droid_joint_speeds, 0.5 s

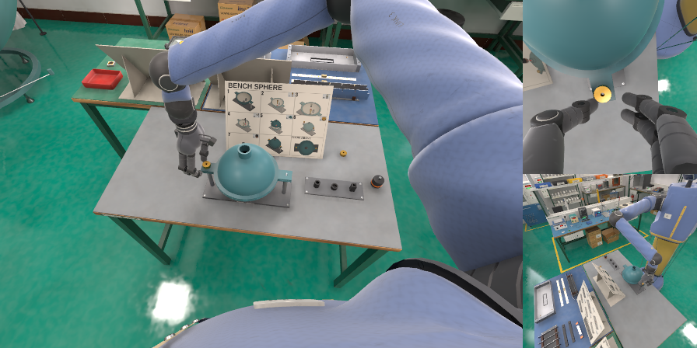R joints 93 12 -113 98 -67 -1 29, 701 71 157, 0 0 -100, -83 56 0, 38, tips 0 -31 177, 15 30 178, -15 30 178. Torso joints 867. Head -13 55. Camera 129 -17 871, 55 -13 -82, -23 -97 0

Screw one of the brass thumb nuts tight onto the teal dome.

[0.05, 0.05, -0.08, 0.07, 0.07, 0.00, -0.49, 0.78, 0.000, 0.012, -0.002, 0.000, -0.005, -0.001, 0.000, -0.006, 0.001, 0.001, 0.00, 0.00]
